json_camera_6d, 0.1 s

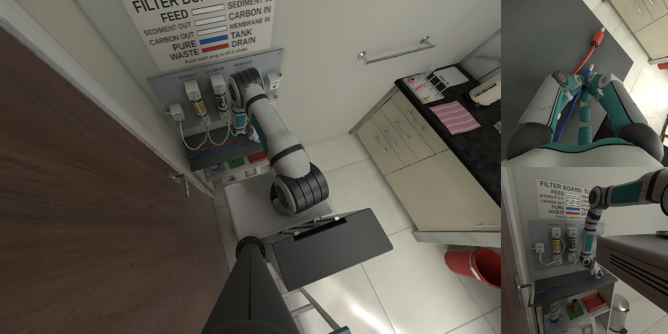R 87 -217 1142, 60 0 80, 21 97 -15, 8, tips 0 -12 145, 10 -4 145, 6 8 145, -7 12 146, -11 -6 146. Base. Camera 1013, 0 -36 -93
{"arm": {"position": [0.087, -0.217, 1.142], "rotation": [0.770, -0.255, -0.585, 0.205, 0.967, -0.152], "gripper": 0.008, "thumb": [0.000, -0.012, 0.145], "index": [0.010, -0.004, 0.145], "middle": [0.006, 0.008, 0.145], "ring": [-0.007, 0.012, 0.146], "little": [-0.011, -0.006, 0.146]}, "base": [0.000, 0.000, 0.000]}

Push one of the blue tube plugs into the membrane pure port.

{"arm": {"position": [0.086, -0.214, 1.118], "rotation": [0.770, -0.278, -0.574, 0.246, 0.960, -0.135], "gripper": 0.000, "thumb": [0.000, -0.009, 0.144], "index": [0.004, -0.001, 0.142], "middle": [0.003, 0.004, 0.142], "ring": [-0.003, 0.005, 0.143], "little": [-0.005, -0.002, 0.142]}, "base": [0.000, 0.000, 0.000]}
